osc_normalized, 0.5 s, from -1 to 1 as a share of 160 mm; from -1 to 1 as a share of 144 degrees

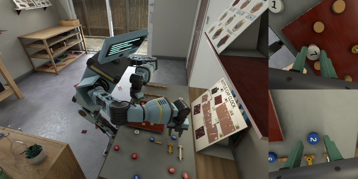R 607 -351 900, -1 -1 -100, 100 9 -1, 46. L 331 -150 920, -1 1 -100, 69 -73 -1, 29. Base. Camera 513 -904 1606, -21 78 -59, 97 24 -3

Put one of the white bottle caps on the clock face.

[0.000, 0.004, -0.106, 0.000, 0.000, 0.000, 0.16, -0.003, 0.003, -0.121, 0.000, 0.000, 0.000, 0.56, 0.000, 0.000, 0.000]
